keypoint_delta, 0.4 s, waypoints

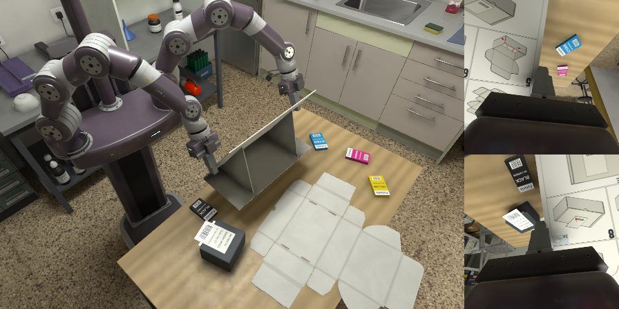R -72 768 628, 26 92 -29, 72 1 69, 0. L 242 757 929, 30 92 -27, 70 -2 71, 0. Base. Camera 993, -1 74 67, 100 1 0

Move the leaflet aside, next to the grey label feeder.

R463487497490500494494500489 L502491434484500482479499487 B500500500
